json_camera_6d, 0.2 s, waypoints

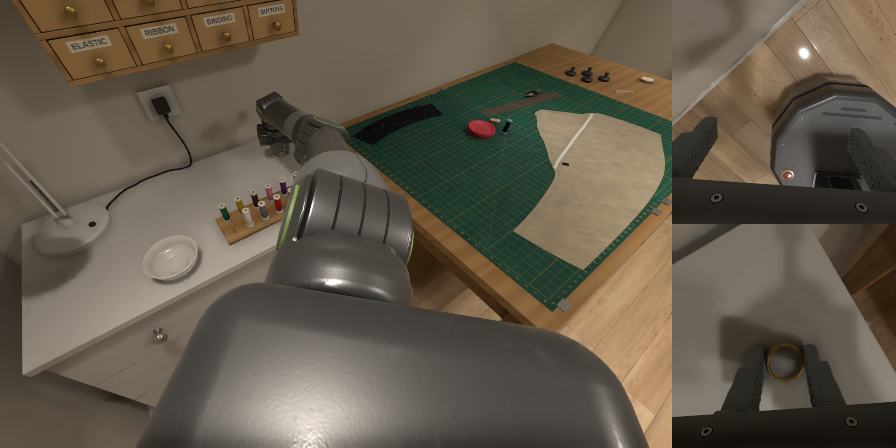R -184 -244 971, -7 30 95, 99 -13 11, 32. L -311 690 416, 0 64 77, 18 -75 63, 110. Camera 1464, 0 -64 -77
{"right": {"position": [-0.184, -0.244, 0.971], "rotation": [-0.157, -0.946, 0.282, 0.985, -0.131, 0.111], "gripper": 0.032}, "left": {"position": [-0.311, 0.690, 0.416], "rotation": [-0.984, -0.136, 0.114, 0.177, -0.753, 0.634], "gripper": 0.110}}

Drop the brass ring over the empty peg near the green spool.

{"right": {"position": [-0.204, -0.215, 0.859], "rotation": [-0.057, -0.968, 0.245, 0.997, -0.044, 0.057], "gripper": 0.022}, "left": {"position": [-0.311, 0.690, 0.416], "rotation": [-0.984, -0.136, 0.113, 0.177, -0.754, 0.633], "gripper": 0.110}}
